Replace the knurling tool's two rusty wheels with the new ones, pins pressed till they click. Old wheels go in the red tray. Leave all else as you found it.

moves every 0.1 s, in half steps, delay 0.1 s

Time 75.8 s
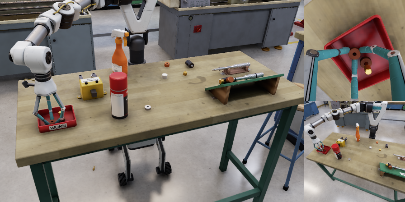C532 R401677485500600500563500578025t500481699i517510699m484509699e401590576

R501494513
hold
R501494513
hold
hold
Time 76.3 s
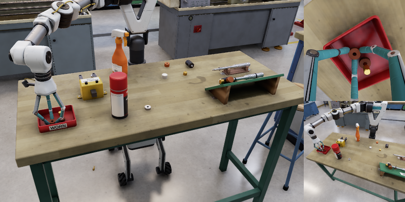C532 R401677486500600500563500578025t500481699i517510699m484509699e399590576

hold
Rt500508498i489492496m511493496
R502498508t500504499i495497498m505497498
Rt500499500i500501500m499500500
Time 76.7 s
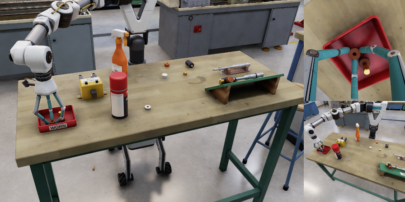C532 R401677486500600500563500578025t500481699i517510699m484510699e399590576

Ri501501500m499501500
Rt500498500i501501500m499501500
R503492505t500498500i502501500m499501500
R503478505m498501500
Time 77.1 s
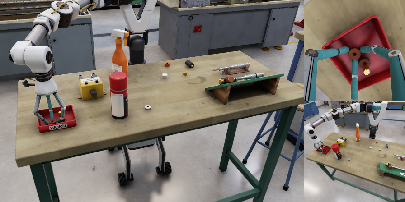C532 R401677486500600500563500578030t500479699i519512699m482511699e399590576

R503460507t500498500i502501500m497501500
R505440506496500502500t500493500i506503500m493504500
R510428508492500502500t500493500i506503500m493503500
R528420513484500499500m495503500
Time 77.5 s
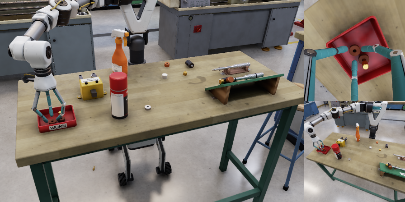C532 R401669486500600498563502578043t500472699i524514699m476514699e396584578

R546420523477500497500t500498500e423434542
R560426539472500495500e408440558
R566436558467500495500
R570446576464500494500
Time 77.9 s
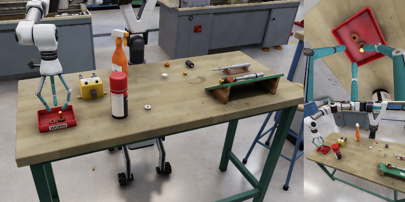C532 R410657490501598483563513577047t500470699i526515699m474515699e380573587

R574456594461500496500
R577466610458498495500
R580476622455498494500
R580482626455498492500
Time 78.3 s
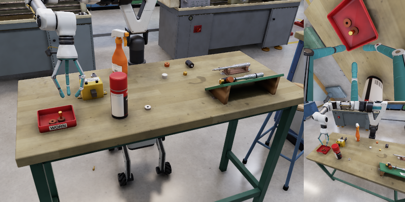C532 R421651504503591459563530571047t500470699i526515699m474515699e363572603

R581488628455498494500
R582494625460498494500
R584500622470500496500e479510527
R587504614480500496500
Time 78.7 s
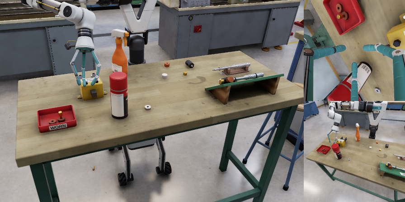C532 R435649524506578438564545562047t500470699i526515699m474515699e355577612

R592508605499500498500
R597512596513500500500
R606516583519500502500
R615522568521500502500e593456409
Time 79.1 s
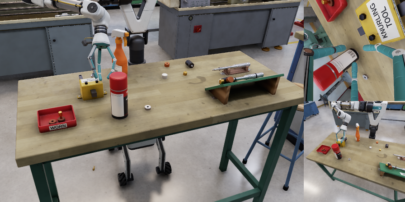C532 R451651540506580440564543563047t500470699i526515699m474515699e363571603

R621526543523500503500e612458404
R627528517528500503500e625464408
R626530486535500504500
R624530459539500504500
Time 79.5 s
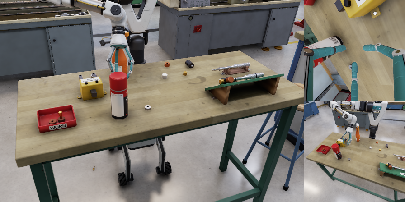C532 R471657545504588453564534569047t500470699i526515699m474515699e385564586

R616530436543498502500
R608528420546498503500
R597528409545498502500
R586530405543500502500
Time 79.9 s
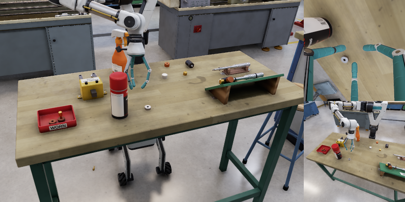C532 R490663534501597478563517576047t500470699i526515699m474515699e407568575

R567532416538500502500
R551534433529500502500
R529544458520500500500
R513552481511500499500
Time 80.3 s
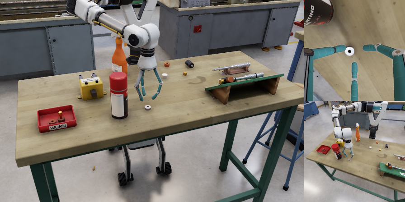C532 R499668524499600497562503578047t500470699i526515699m474515699e422576571

R502554495
R500544500
R501528502
hold
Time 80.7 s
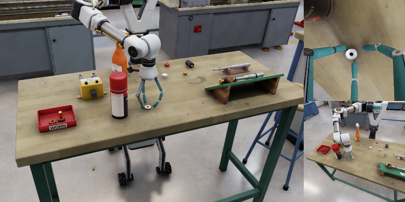C532 R500678522500600500562500578047t500470699i526515699m474515699e427583570

hold
hold
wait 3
R502496499
R501498497
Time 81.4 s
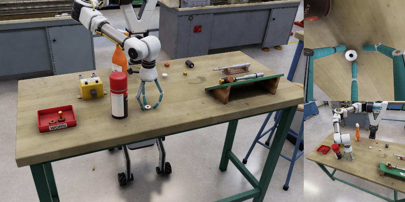C532 R500678522500600500562500578047t500470699i526515699m474515699e427583570

hold
R501498502
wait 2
R503498497t500503500i497498500m503498500
R504500494t500504500
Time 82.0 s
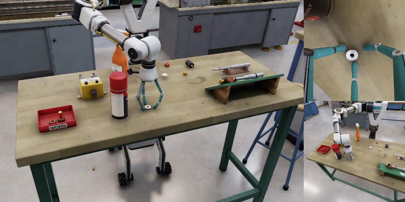C532 R500678522500600500562500578047t500470699i526515699m474515699e427583570

R504500494t500504500i496498500m504498500
Rt500504500i497498500m503498500
Rt500504500i497498500m503498500
Rt500504500i497498500m503497500
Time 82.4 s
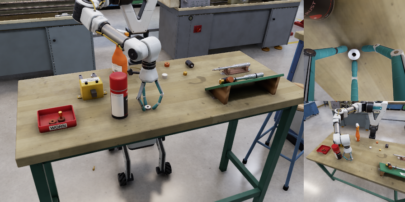C532 R500679520500600500562500578038t500475699i522513699m478513699e428584570

Rt500504500i497498500m503498500
Rt500504500i497498500m503498500
Rt500504500i497498500m503498500
R502496504t500504500i497498500m503498500
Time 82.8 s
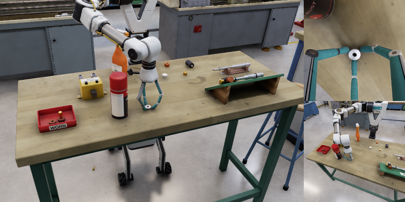C532 R500679520500600500562500578029t500480699i519511699m481511699e428584570

R501482506t500499500i501500500m499500500
R497466512t500503499i495497499m505498499
R485448535t500507498i490494497m510495497e467462504
R470442564t500511496i486492495m514492495
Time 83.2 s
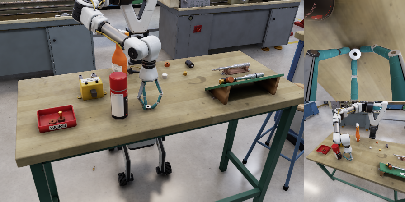C532 R500676521500600500562500578024t500483699i517509699m484509699e426581570

R450444589t500510497i489494496m511493496
R432448602t500496502i504503503m496502503
R429458594t500496504i504503505m496502505
R450472563t500498503i503502504m498502504
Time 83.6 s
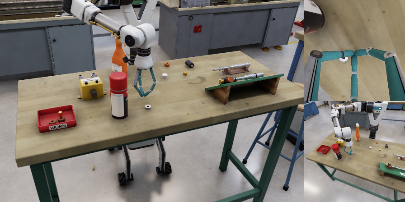C532 R493668533500600499562501578003t500491696i507504696m494503696e415574572

Rt500503501i497498501m503499501
R498496510t500505500i495497500m505497500
Rt500505500i495497500m505497500
Rt500505500i495497500m505497500
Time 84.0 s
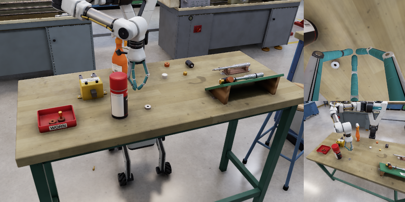C532 R486665540500600499562500578004t500491700i507504700m493504700e406572575

Rt500505500i496497500
Rt500501499i497499498m503498498
R505496497t500496500i502501499m498501499
R511496491t500486499i511506499m489506499
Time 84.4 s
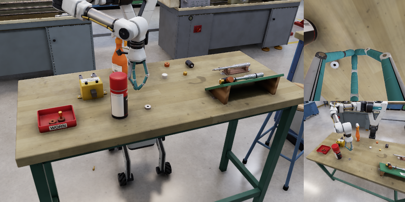C532 R486665540500600500562500578000t500493700i506503700m495503700e407572574

R520496482t500481500i517510500m483510500
R527498472t500485500m485509500
R536502464
R539504456
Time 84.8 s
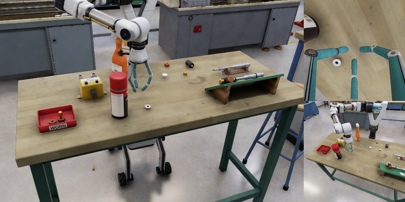C532 R490664537500600500562500578038t500474700i522513700m478512700e412573573

R543512450
R541518446
R538526448
R532532455
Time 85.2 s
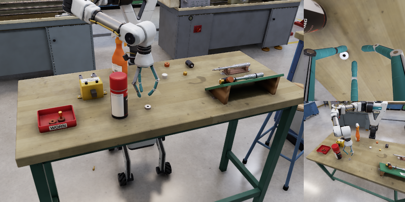C532 R496667528500600500562500578040t500474700i523513700m477513700e422577571

R523536468
R513538481
R507536490
R503534497
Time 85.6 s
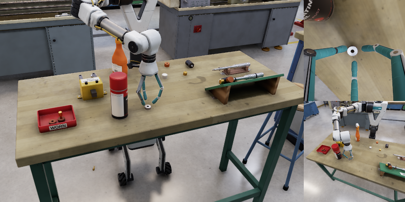C532 R500673522500600500562500578040t500474700i523513700m477513700e427581570

R502526499
R501518502
R500510504
hold
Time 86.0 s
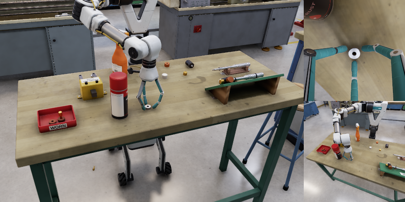C532 R500678521500600500562500578040t500474700i523513700m477513700e428583570

hold
Ri501500500
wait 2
R501500502t500506500i496498500m504497500
R503500501
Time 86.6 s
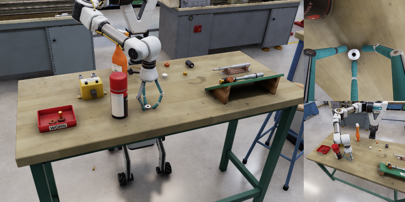C532 R500678521500600500562500578039t500475700i523513699m477513700e428583570

Rt500506500i496498500m504497500
R503500501t500506500i496498500m504498500
Rt500506500i496498500m504498500
Rt500506500i496498500m504498500
